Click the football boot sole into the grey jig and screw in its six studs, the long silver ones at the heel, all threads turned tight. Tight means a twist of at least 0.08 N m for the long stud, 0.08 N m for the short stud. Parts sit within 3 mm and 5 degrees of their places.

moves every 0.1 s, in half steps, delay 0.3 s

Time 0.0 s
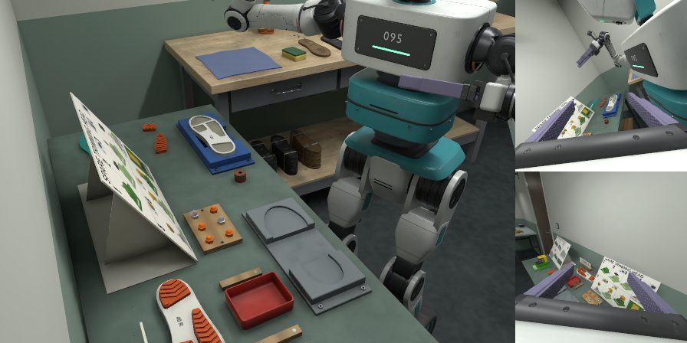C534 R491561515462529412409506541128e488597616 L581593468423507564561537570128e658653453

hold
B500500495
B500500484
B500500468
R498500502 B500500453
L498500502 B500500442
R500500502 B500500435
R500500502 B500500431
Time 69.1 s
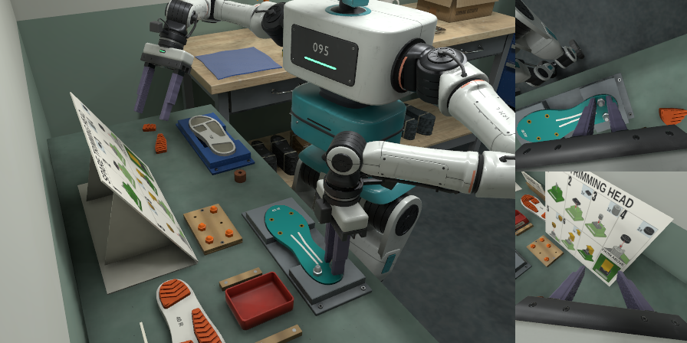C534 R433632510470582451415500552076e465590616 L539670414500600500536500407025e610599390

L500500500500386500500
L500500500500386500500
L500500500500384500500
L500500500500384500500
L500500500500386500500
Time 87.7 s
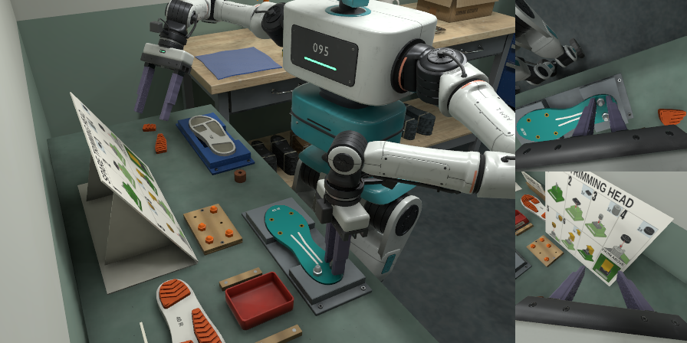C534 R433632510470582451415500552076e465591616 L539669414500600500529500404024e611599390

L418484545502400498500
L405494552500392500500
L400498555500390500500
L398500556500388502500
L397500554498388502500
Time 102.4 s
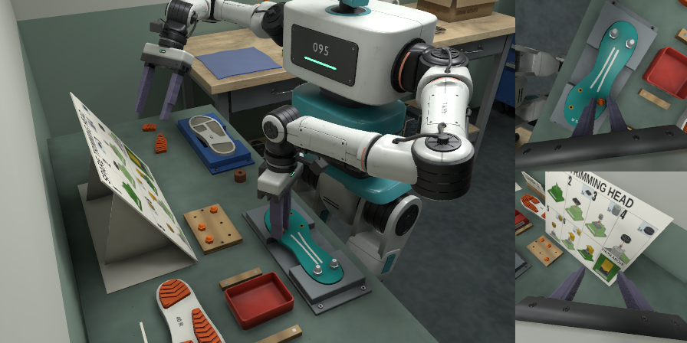C534 R433632510470582451415500552076e465590616 L513670440500600500455500411025e570595392

hold
L500502500500452500500
L500500500500404500500
L500500500500386500500e500502500
L500500498500384500500
L500500500500384500500
L500500500500386500500
L500500500500386500500
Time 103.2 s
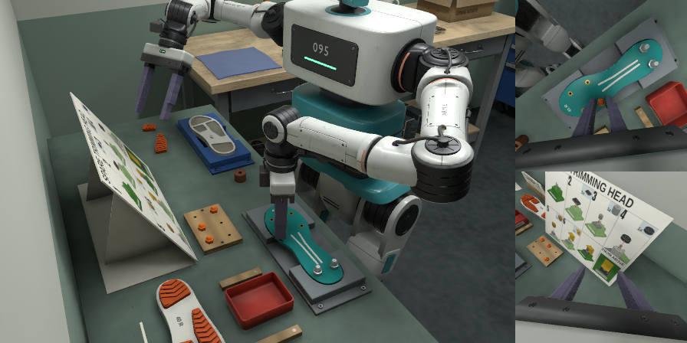C534 R433632510470582451415500552076e465591616 L513670440500600500522500402025e570596392

L500500500500384500500
L500500500500384500500
L500500500500386500500e502504500
L500500500500386500500
L500500500500384500500
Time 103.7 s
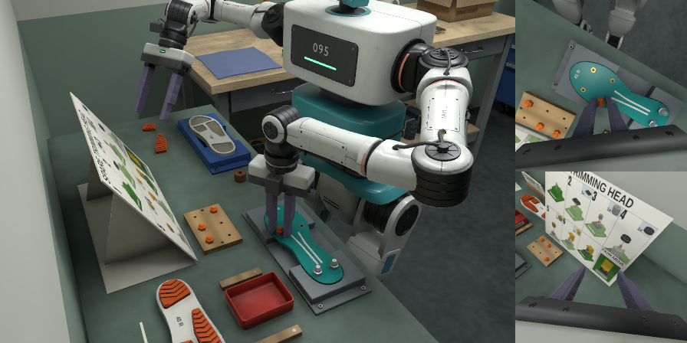C534 R433632510470582451415500552076e465591616 L513670440500600500597500474025e570599392

L500500500500384500500
L500500500500386502500
L500500500500386500500
L500500500500384500500
L500500500500384500500e498506502
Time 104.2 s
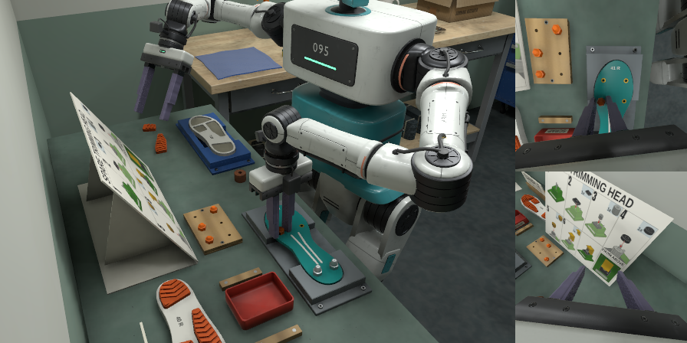C534 R433632510470582451415500552076e465590616 L513670440500600500568500574025e571602392

L500500500500386500500
L500500500500386500500
L500500500500384500500
L500500500500384500500
L500500500500384500500
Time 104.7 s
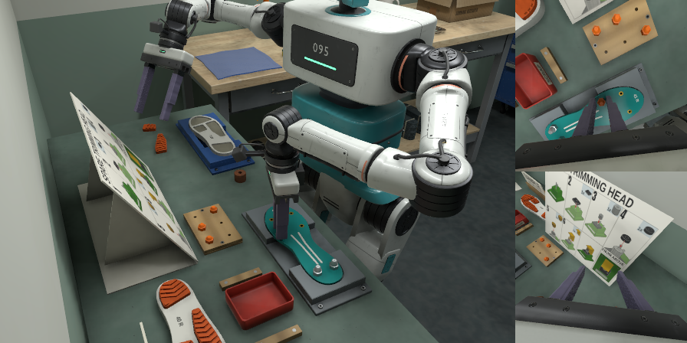C534 R433632510470582451415500552076e465591616 L513670440500600500476500597025e571604392

L500502500500386498500e498508502
L500500500500394498475
L500500500500434500500
L500500502500476500500
hold
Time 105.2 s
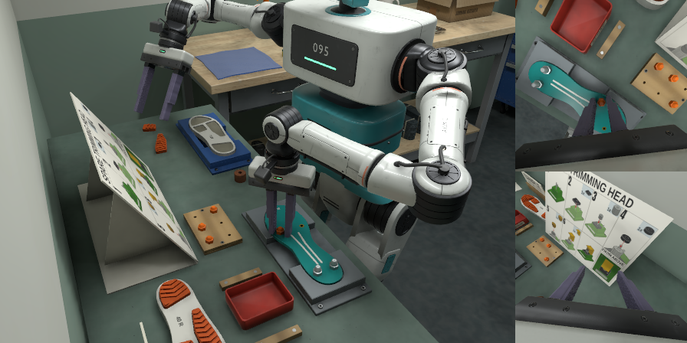C534 R433632510470582451415500552076e465590616 L513670440500600500401500514025e572608393

L500500500
hold
hold
hold
L500500500500548500500
L500500500498596500500
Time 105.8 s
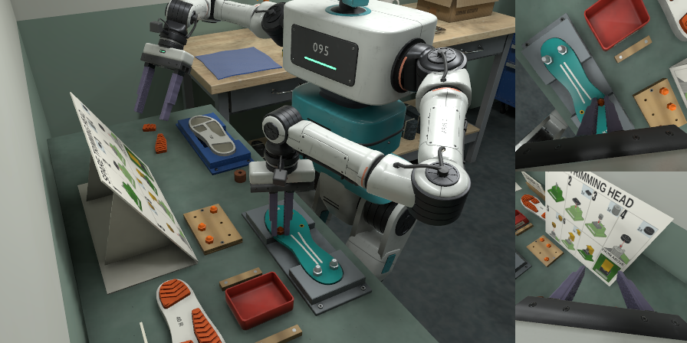C534 R433632510470582451415500552076e465590616 L513670440500600500400500494016e572608393

L500500500498614500500
L500500500500616500500
L500500500500616500500
L500500500500614500500
L500500500500614500500
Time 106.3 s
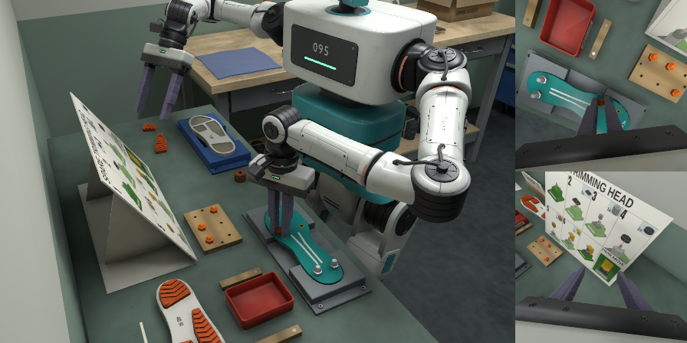C534 R433632510470582451415500552076e465590616 L513670440500600500426500567016e571606393

L502500500500616500500e499482496
L502500500500616500500
L502500500500616500500
L502500500500614500500
L502500500500614500500
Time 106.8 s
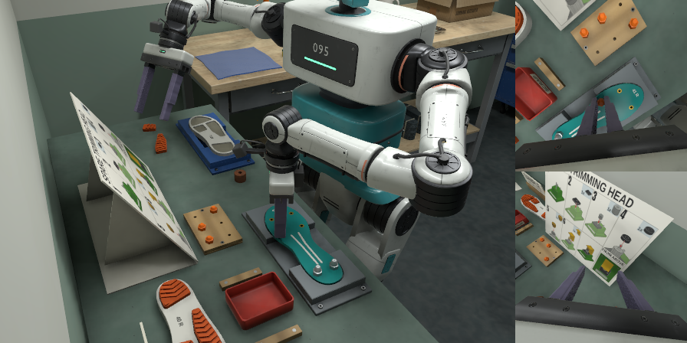C534 R433632510470582451415500552076e465591616 L513670440500600500525500597016e571602392

L502500500500616500500
L502500498500616500500
L500500498500616500500e498484498
L500500498500614500500
L500500498498614500500
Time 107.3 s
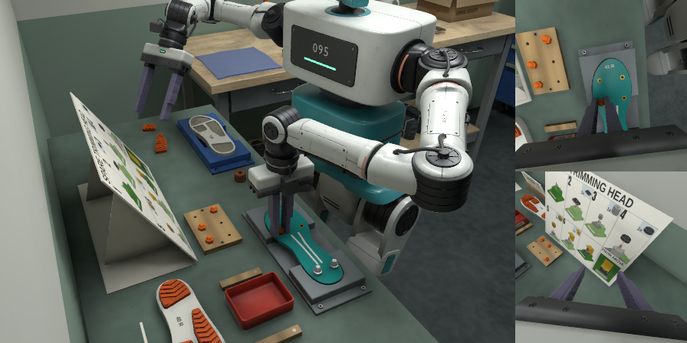C534 R433632510470582451415500552076e465591616 L513670440500600500594500533016e571601392

L500500498498616500500
L500498498500616500500
L500498498500614500500
L500498498500614500500
L500498498500616500500e496488501
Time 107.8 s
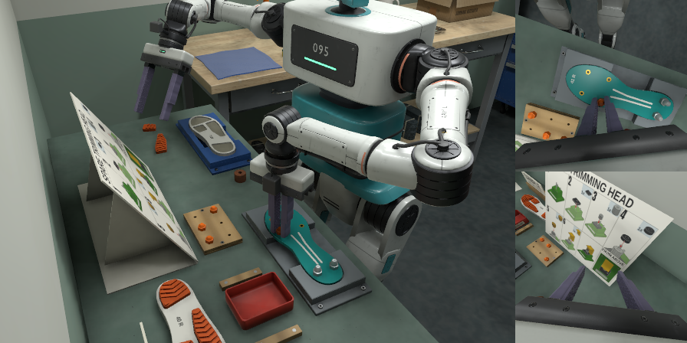C534 R433632510470582451415500552076e465591616 L513670440500600500565500424016e570597392

L500498498500616500500
L500498500500608502510
L500498500500566502509
L500498500500524500500
hold
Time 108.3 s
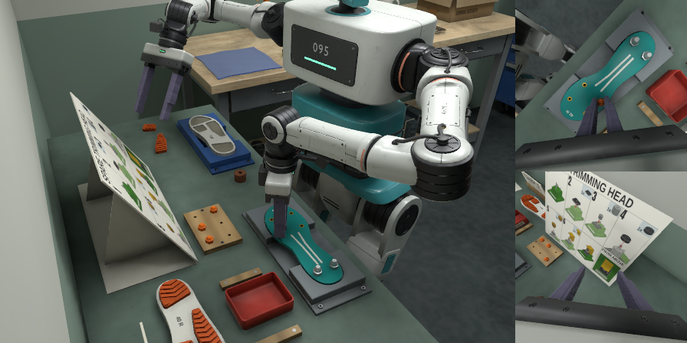C534 R433632510470582451415500552076e465591616 L513670440500600500465500406016e570595392

hold
hold
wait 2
L500500500500450500500
L500500500500402500500
L500500500500386500500e500500500
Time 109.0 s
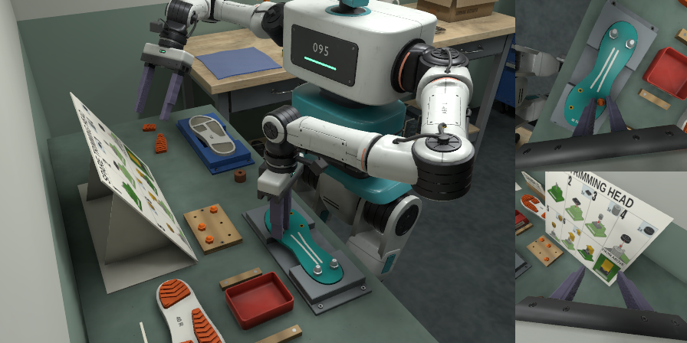C534 R433632510470582451415500552076e465591616 L513670440500600500455500411025e570595392

L500500500500386500500
L500500500500386500500
L500500500500384500500
L500500500500384500500
L500500500500384500500
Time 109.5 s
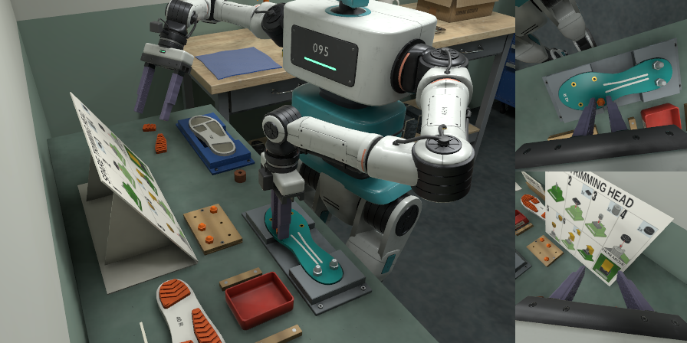C534 R433632510470582451415500552076e465591616 L513670440500600500552500414025e570596392

L500502500500386500500
L500500500500386500500
L500500500500384500500
L500500500500384500500e502504500
L498500500500386500500
